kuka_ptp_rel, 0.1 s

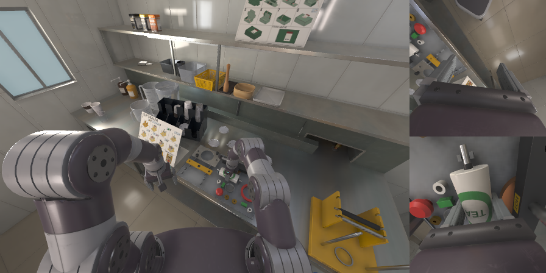R joints -3 63 19 72 -1 27 126, 516 -166 36, -1 -1 -100, 85 -53 0, 58. L joints 0 -4 23 126 0 34 16, 322 187 296, 1 0 -100, -28 96 0, 94. Torso joints 852. Base. Camera 25 0 882, 72 0 -69, 0 -100 0

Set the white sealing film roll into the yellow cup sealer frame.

R: PTP_REL {A1 0.00, A2 -1.17, A3 0.06, A4 0.80, A5 0.01, A6 0.31, A7 0.00}
R: GRIP(51.5)
